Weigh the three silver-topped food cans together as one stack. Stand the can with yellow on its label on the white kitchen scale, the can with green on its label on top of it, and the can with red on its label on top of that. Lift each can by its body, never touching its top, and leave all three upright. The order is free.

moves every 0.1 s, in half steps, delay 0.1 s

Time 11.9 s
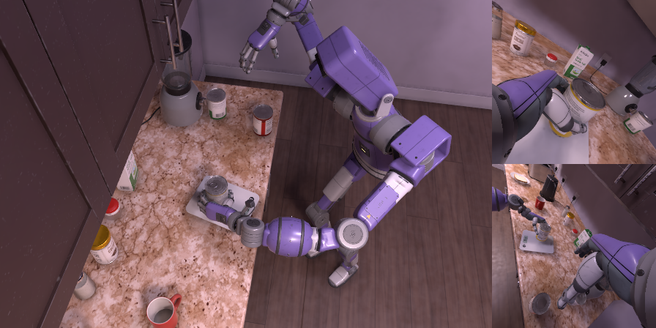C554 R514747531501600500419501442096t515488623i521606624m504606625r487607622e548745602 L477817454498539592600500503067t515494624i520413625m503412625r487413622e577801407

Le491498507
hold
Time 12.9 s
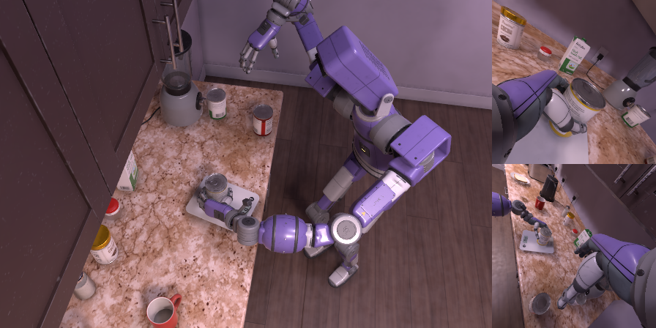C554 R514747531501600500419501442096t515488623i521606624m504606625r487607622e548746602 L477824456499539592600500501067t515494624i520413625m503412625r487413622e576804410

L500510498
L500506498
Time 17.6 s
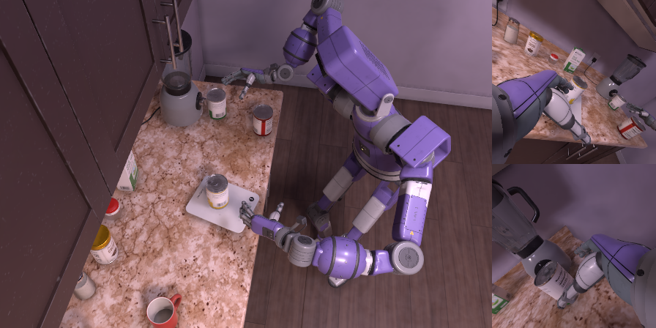C554 R486821575427538443438500579096t515489623i521604625m504605625r488605622e573747608 L515807432499539592600500501096t515513623i521394624m504394626r487393622e613799384

R443530457t500504501i500495501m500495500r500495500e431544509
R434534449t500506500i500494500m500495500r500495500
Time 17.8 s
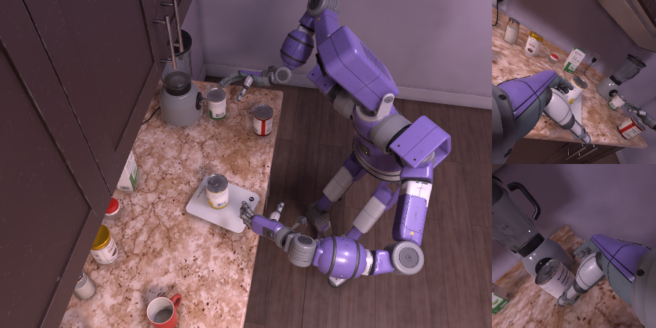C554 R483824572427538443438500579094t515492624i521601625m504602625r488602622e566752609 L515807432499539592600500501096t515513623i521394624m504394626r487393622e613799384

R440530451t500506500m500495500r500495500
R457522464t500505500i500496500m500495500r500495500
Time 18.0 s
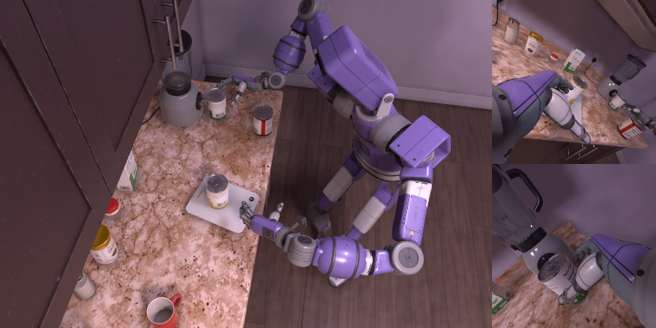C554 R476827566427538443438500578087t515496624i521597626m504599625r488599622e558757609 L515807432499539592600500501096t515513623i521394624m504394626r487393622e613799384

R476512480t500505500i500495500m500495500r500495500
Rt500506500i500495500m500495500r500495500
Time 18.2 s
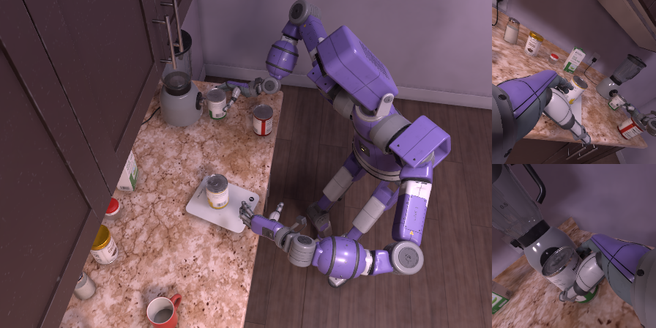C554 R472829563427538443438500579082t515499624i521595625m504596625r488596622e553759608 L515807432499539592600500501096t515513623i521394624m504394626r487393622e613799384

Ri500496500m500495500r500495500
Rt500502500i500495500m500495500r500495500
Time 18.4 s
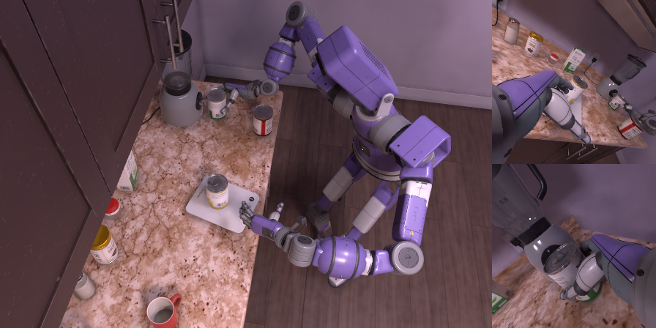C554 R471829563427538443438500579074t515502624i521590625m504592625r488592622e553759608 L515807432499539592600500501096t515513623i521394624m504394626r487393622e613799384

Rt500499500i500495500m500495500r500495500
Ri500495500m500495500r500495500
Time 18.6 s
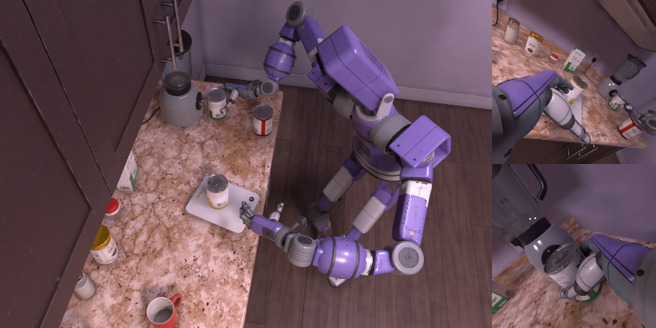C554 R471829563427538443438500579072t515501624i521587625m504589625r488588622e553759608 L515807432499539592600500501096t515513623i521394624m504394626r487393622e613799384

Rt500508500i500497500m500499500r500495500
Rt501526499i500490500m500496500
R502496500t502542494i500482498m500491499r500496500
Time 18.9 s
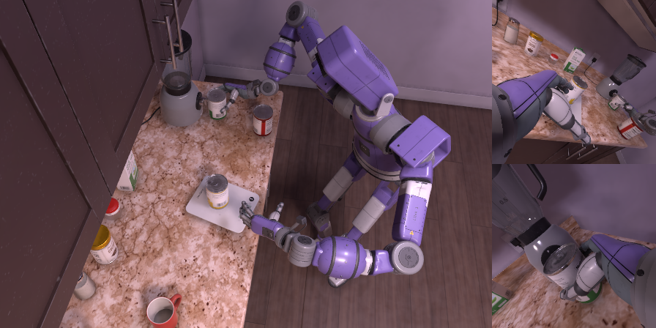C554 R471829563427538443438500579069t515503624i521586625m504588625r488587622e553759608 L515807432499539592600500501096t515513623i521394624m504394626r487393622e613799384

R506480502500496500500t503546492i499478498m500488499r500494500
R510460503500490500500t503545491i499476497m500486498e546474506
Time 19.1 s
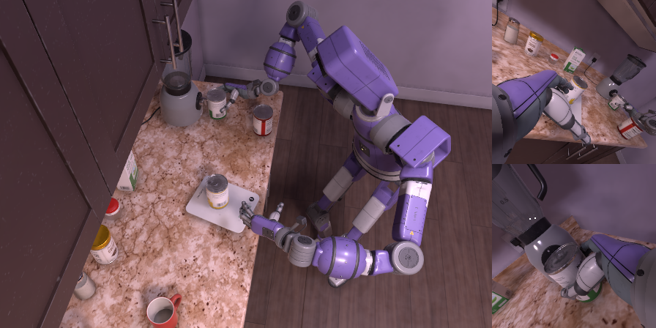C554 R472828563428538442438500578067t514505624i521586625m504588625r487588622e555758608 L515807432499539592600500501096t515513623i521394624m504394626r487393622e613799384

R516430503500484502500e574454506
R522408502500478502500e588442499
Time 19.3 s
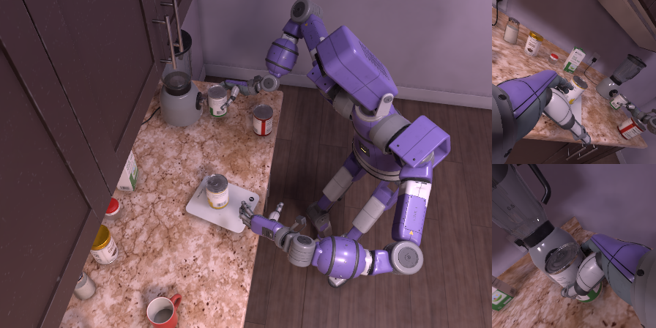C554 R474819563432538437432500573067t515505625i520586625m503588625r487588622e562754609 L515807432499539592600500501096t515513623i521394624m504394626r487393622e613800384

R523394494500474500500e595438491
R516392481500470500500
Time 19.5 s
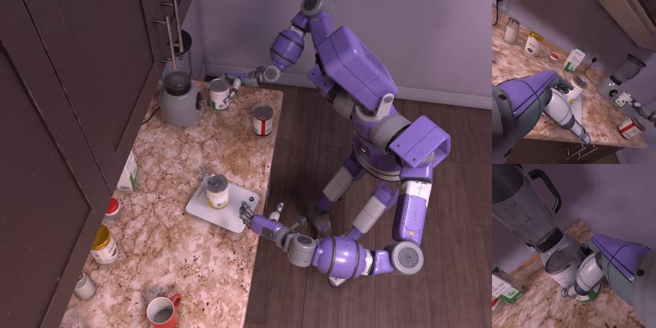C554 R476811562437538432427500568067t515505625i520586625m503588625r487588622e572747608 L515807432499539592600500501096t515513623i521394624m504394626r487393622e613799384

R504402454500468500500
R491414431500466500500
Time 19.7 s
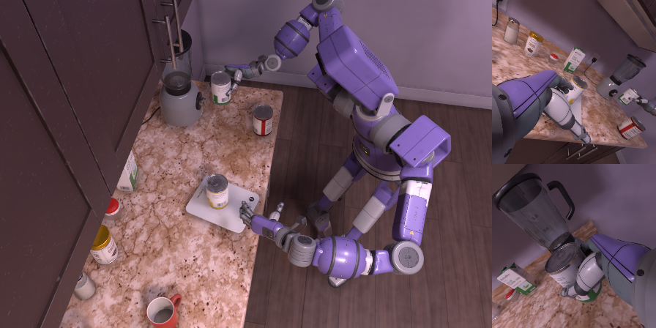C554 R477801558445538426420500560067t515505625i520586625m503588625r487588622e578743607 L515807432499539592600500501096t515513623i521394624m504394626r487393622e613799384

R479436410500468500500
R470454401500470502500
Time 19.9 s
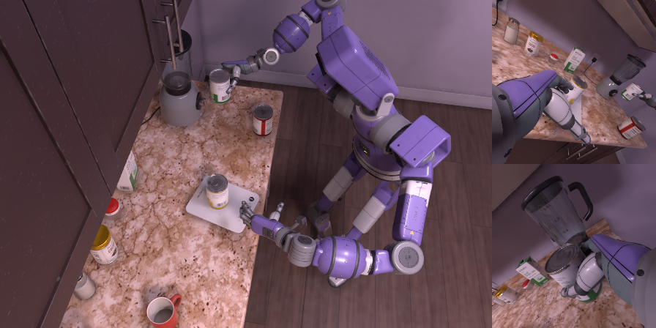C554 R475793546456539419412500547067t515505625i520586625m503588625r487588622e575740605 L515807432499539592600500501096t515513623i521394624m504394626r487393622e613799384

R466464393500472502500
R466466393500474502500
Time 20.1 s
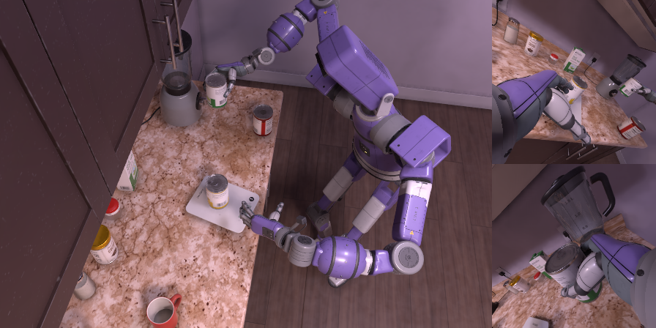C554 R471789535465539415408500538067t515505625i520586625m503588625r487588622e567738604 L515807432499539592600500501096t515513623i521394624m504394626r487393622e613799384

R471470389498476500500
R477474388498476500500
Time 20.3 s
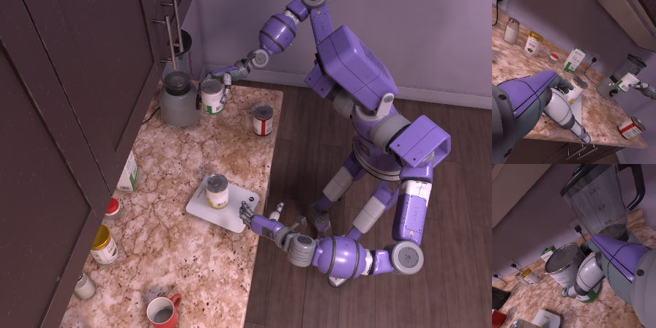C554 R469787526471538412405500532067t515505625i520586625m503588625r487588622e558736601 L515807432499539592600500501096t515513623i521394624m504394626r487393622e613799384

R483480386500478500500e416494467
R489486387500480502500e417494461
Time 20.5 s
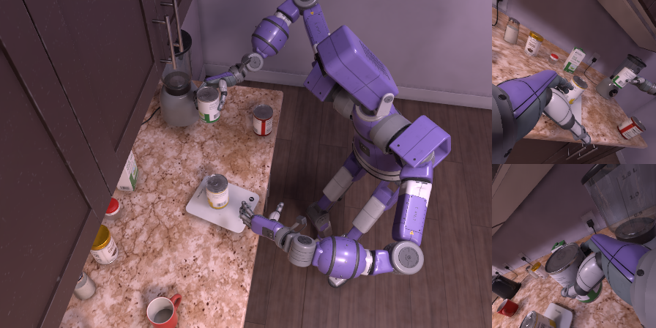C554 R468785514478538410403501524067t515505625i520586625m503588625r487588622e550734598 L515807432499539592600500501096t515513623i521394624m504394626r487393622e613799384

R497492383500482502500e416484447
R505498382500484502500e417478435
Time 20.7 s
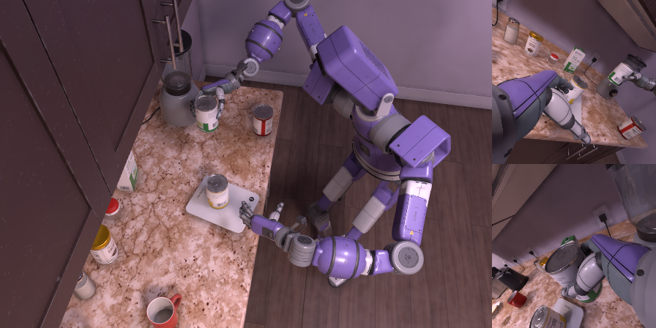C554 R468784503484538409401500517067t515505625i520586625m503588625r487588622e541733593 L515807432499539592600500501096t515513623i521394624m504394626r487393622e613799384

R513504383500488500500e421480428
R517508385498490500500e424486422
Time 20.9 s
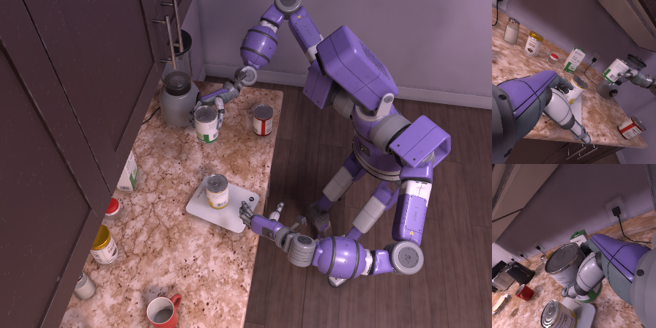C554 R470785487490538408401501512067t515505625i520586625m503588625r487588622e533731585 L515807432499539592600500501096t515513623i521394624m504394626r487393622e613799384

R521512389498490502500
R525514390500492502500
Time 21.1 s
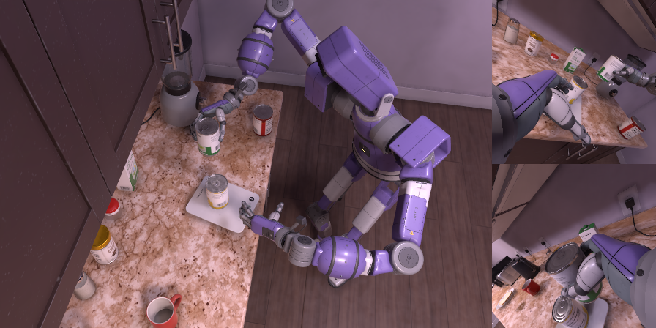C554 R472787476493538408400500508067t515505625i520586625m503588625r487588622e525729577 L515807432499539592600500501096t515513623i521394624m504394626r487393622e613799384

R524516396500492500500
R524516404500492500500
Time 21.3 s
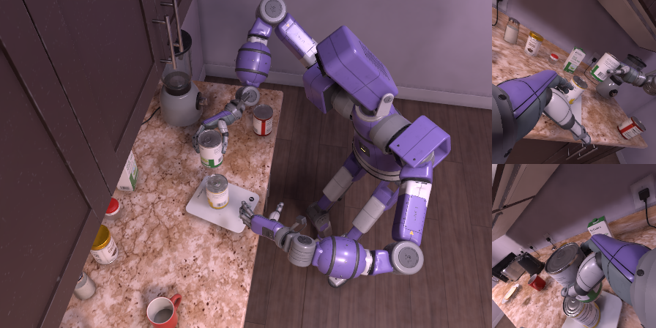C554 R474788467495538408400500506067t515505625i520586625m503588625r487588622e519728566 L515807432499539592600500501096t515513623i521394624m504394626r487393622e613799384

R518510427e465504433
R512506451500498502500
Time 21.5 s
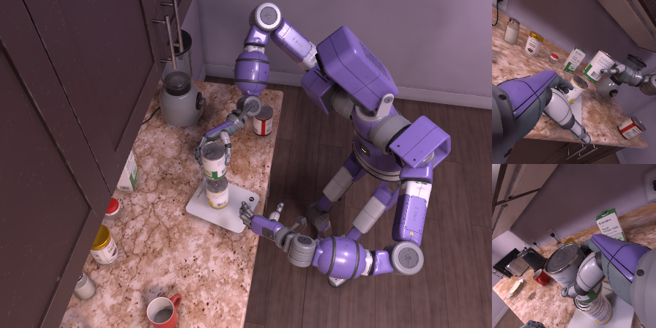C554 R476790459497538408400500504067t515505625i520586625m503588625r487588622e515728559 L515807432499539592600500501096t515513623i521394624m504394626r487393622e613799384

R506502476
hold
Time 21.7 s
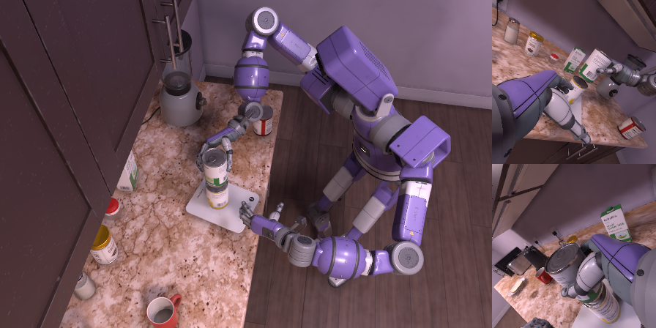C554 R477790456497538408400500504067t515505625i520586625m503588625r487588622e514728555 L515807432499539592600500501096t515513623i521394624m504394626r487393622e613799384

R500496500
hold
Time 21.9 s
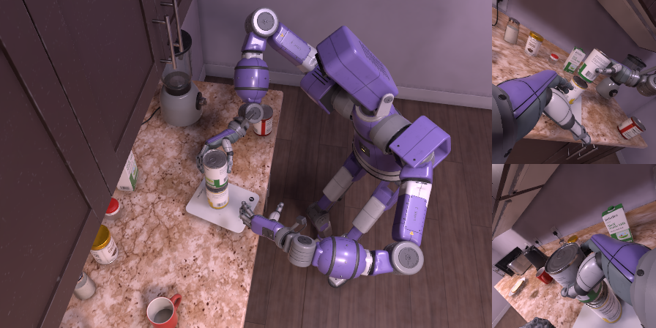C554 R477790456497538408400500504067t515505625i520586625m503588625r487588622e514728555 L515807432499539592600500501096t515513623i521394624m504394626r487393622e613799384

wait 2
R500510500
R498522500
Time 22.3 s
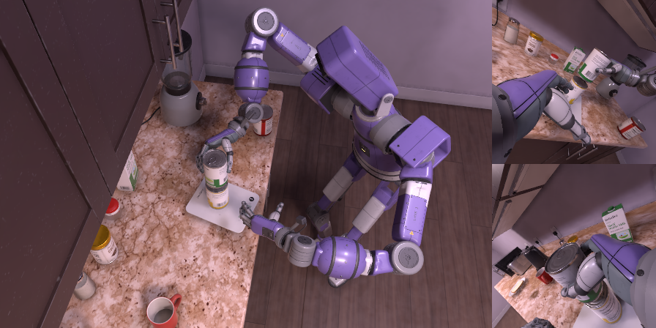C554 R477791456496538408400499504067t515505625i520586625m503588625r487588622e513728555 L515807432499539592600500501096t515513623i521394624m504394626r487393622e613799384

R498530500
R498526500
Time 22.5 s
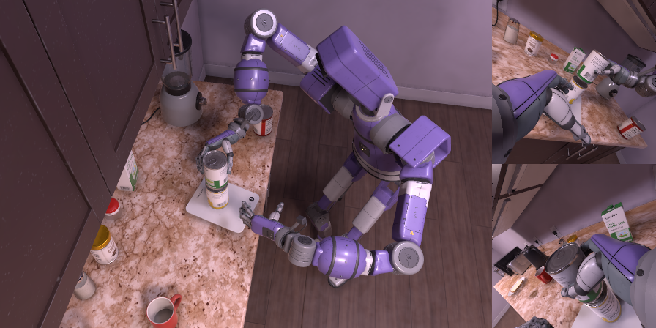C554 R477793456496538408400500504067t515505625i520586625m503588625r487588622e512730554 L515807432499539592600500501096t515513623i521394624m504394626r487393622e613799384

R500524500
R500518500t502544491i500475497r502493500
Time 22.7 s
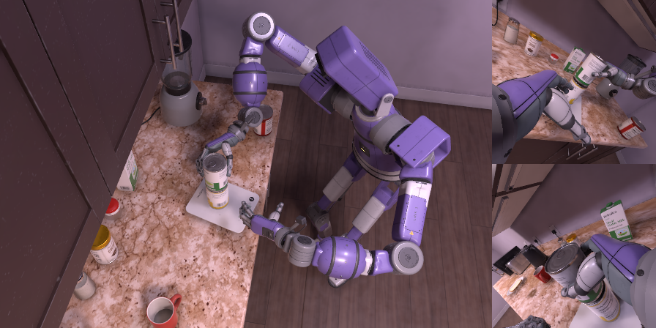C554 R477796455497538408400500504067t515505625i520586625m503588625r487588622e510732553 L515807432499539592600500501096t515513623i521394624m504394626r487393622e613799384

hold
R500506502500498498500
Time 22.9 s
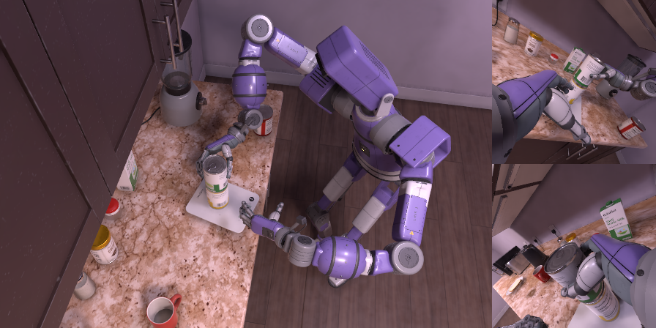C554 R476797455496538408400499504067t516505625i521586625m504588625r488588622e510733553 L515807432499539592600500501096t515513623i521394624m504394626r487393622e613799384

R500506502
R500506502500500498500
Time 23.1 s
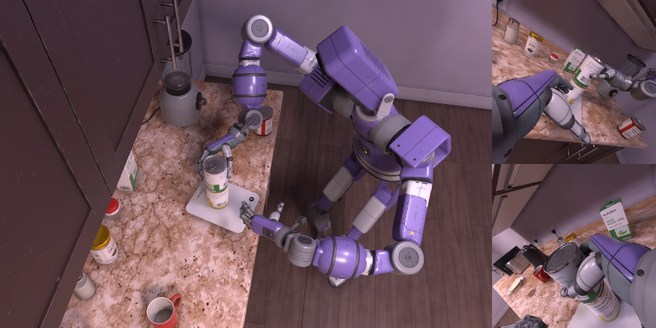C554 R476797455497538407400499503067t516505625i521586625m504588625r488588622e510733554 L515807432499539592600500501096t515513623i521394624m504394626r487393622e613799384

hold
hold
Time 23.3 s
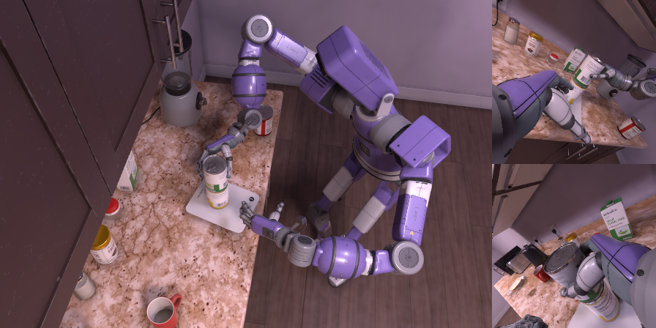C554 R476797456497538407400499503067t516505625i521586625m504588625r488588622e510733554 L515807432499539592600500501096t515513623i521394624m504394626r487393622e613799384

Rt500534495i500481498m500489499r500495500 L508502521
Rt500512500i500494500m500496500r500498500 L519506544
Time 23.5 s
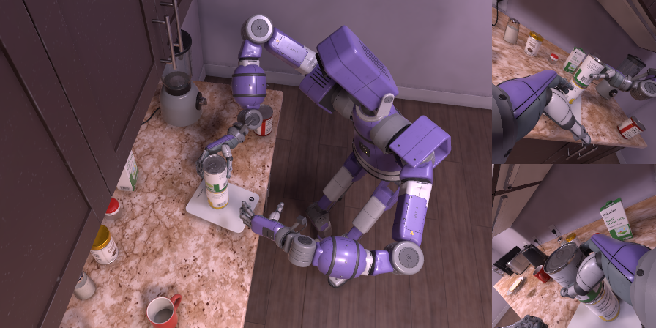C554 R476797455497538407400499503067t516505625i521586625m504588625r488588622e510733554 L515807432499539592600500501096t515513623i521394624m504394626r487393622e614800384

R502504500t500499500i500501500m500501500r500501500 L532510573500502500500
Rt500499500r500502500 L539514589500504500500
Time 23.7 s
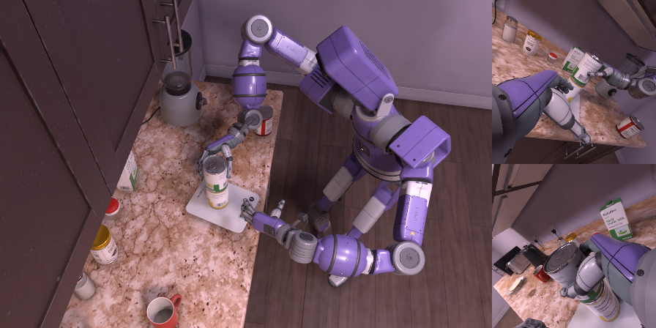C554 R476797455497538407400499503069t516503625i521587625m504588625r488588622e510733554 L518808440499539592600500501096t515513623i521394624m504394626r487393622e616800384

R500502500t499499500i500502500m500502500r500502500 L542514602500504500500e514498497
R500498506t499499500i500502500m500503500r500503500 L542514608500504500500e504494496
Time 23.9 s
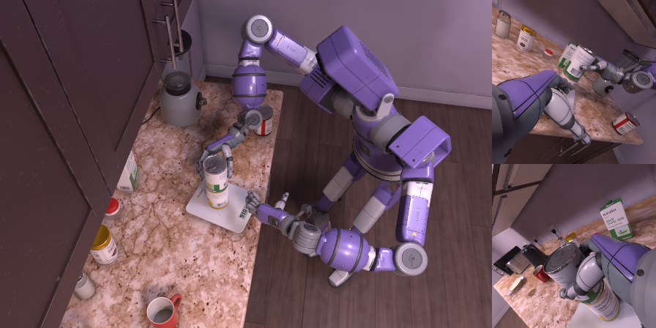C554 R477797455497538407400500503071t517502625i521588625m504589625r488589622e510733553 L522809448501539592600500499096t515513623i521394624m504394626r487393622e618801384

R500490522t499495500i500506500m500506500r500506500 L535514611500504500500e488494499
R501484544t499491500i500511500m500510500r500511500 L527516612500504500500e469496506
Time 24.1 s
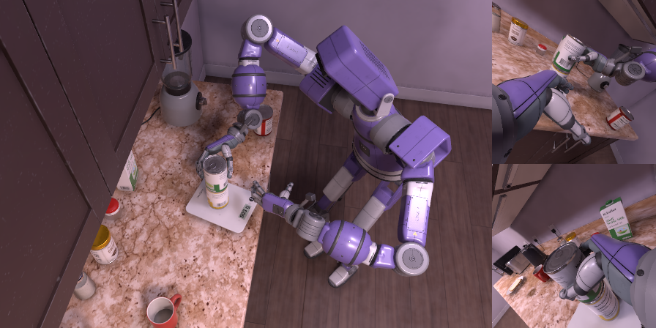C554 R476797456497538408400500503074t516501625i521589625m504591625r488591622e511733556 L526811459502539592600500498096t515513623i521394624m504394626r487393622e617800384

R501474564t500488499i500514500m500514500r500511500 L515516614500504500500e451494510
R502470578t500491498i500511499r500508500e552486582 L507516615500504500500e434502521
